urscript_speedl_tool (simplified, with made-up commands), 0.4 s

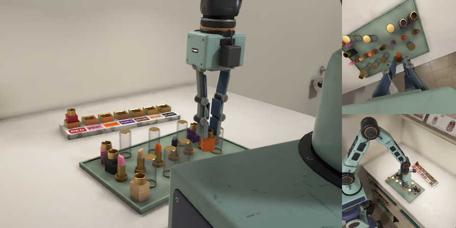R 86 242 616, 0 100 0, 84 0 54, 19. Camera 328, 1 34 94, 100 -4 0

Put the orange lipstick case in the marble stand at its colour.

speedl(in_tool([0.162, -0.055, -0.090, 0.01, -0.01, -0.30]), a=5)
rq_move(224)
